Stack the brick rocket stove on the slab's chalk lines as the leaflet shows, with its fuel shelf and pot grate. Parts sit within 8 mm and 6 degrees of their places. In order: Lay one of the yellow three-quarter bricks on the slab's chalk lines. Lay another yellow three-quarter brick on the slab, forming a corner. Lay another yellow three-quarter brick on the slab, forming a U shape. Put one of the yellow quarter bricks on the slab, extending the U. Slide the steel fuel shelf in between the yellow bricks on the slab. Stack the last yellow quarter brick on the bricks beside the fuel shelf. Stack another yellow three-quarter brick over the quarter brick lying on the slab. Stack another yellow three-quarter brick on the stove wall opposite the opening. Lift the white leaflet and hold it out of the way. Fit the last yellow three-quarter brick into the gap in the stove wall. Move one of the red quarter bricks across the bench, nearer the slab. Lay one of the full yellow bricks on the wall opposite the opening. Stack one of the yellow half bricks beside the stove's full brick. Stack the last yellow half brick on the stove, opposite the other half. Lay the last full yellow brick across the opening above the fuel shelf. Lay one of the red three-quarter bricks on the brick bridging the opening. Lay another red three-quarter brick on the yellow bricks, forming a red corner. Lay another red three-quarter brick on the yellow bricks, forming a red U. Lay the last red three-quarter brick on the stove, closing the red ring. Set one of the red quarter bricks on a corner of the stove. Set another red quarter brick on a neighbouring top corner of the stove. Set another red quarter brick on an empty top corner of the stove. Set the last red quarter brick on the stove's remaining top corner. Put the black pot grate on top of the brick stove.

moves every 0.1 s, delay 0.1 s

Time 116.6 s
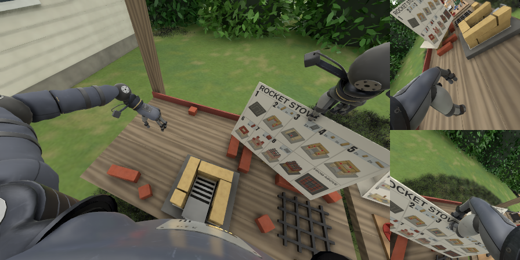C554 R595575320500600500579500562000t515538624i524550625m506551625r490543556l478542551e634535248 L447634358500600499401500516066t515494624i524413626m506413625r490460566l479461559e386556304

L469517539501496501500
L476514532501496501500e523511519
L483510523
L490506514501498501500
L495503505
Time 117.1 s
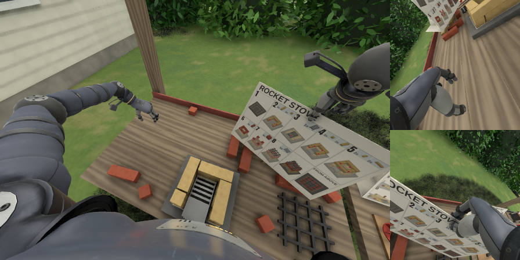C554 R595575320500600500579500562000t515538624i524550625m506551625r490543556l478542551e634535248 L432643377500600500400500509066t515494624i524413626m506413625r490460566l479461559e398563312

hold
L499500500
L499500500500500500500
L500500500
hold
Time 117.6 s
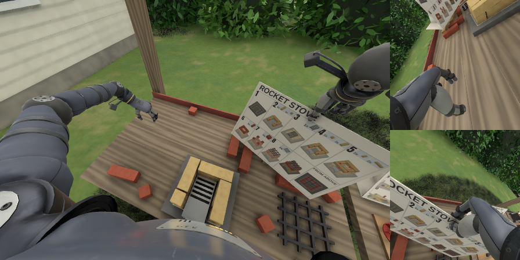C554 R595575320500600500579500562000t515538624i524550625m506551625r490543556l478542551e634535248 L431644379499600500400499508066t515494624i524413626m506413625r490460566l479461559e399565313

B501500500
B510500500
B525500500
B537500500
B542500500
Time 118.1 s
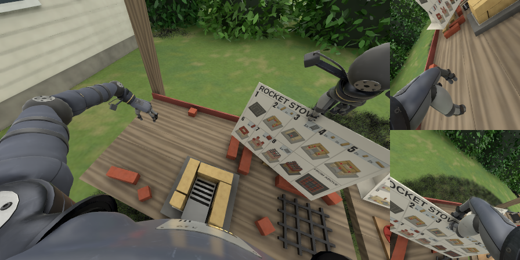C553 R596575321500600500579500562000t515538624i524550625m506551625r490543556l478542551e634535251 L431643380500600501400500508066t515494624i524413626m506413625r490460566l479461559e400565316

B537500500
B523500500
B507500497
B499500486
B498500469
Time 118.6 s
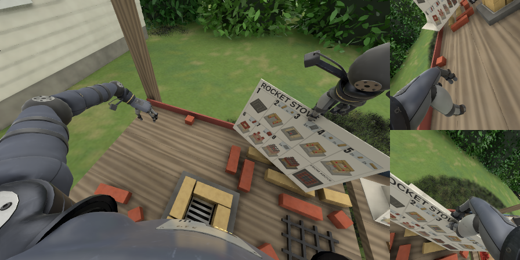C554 R595576319499600498579501562000t515538624i524550625m506551625r490543556l478542551e633534243 L430645376499600499400499508066t515494624i524413626m506413625r490460566l479461559e397564308

R501497491 L501496494 B499500453
R504501502 L505500503 B500500442
R504505509 B501500435
L502504505 B501500434
B500500438
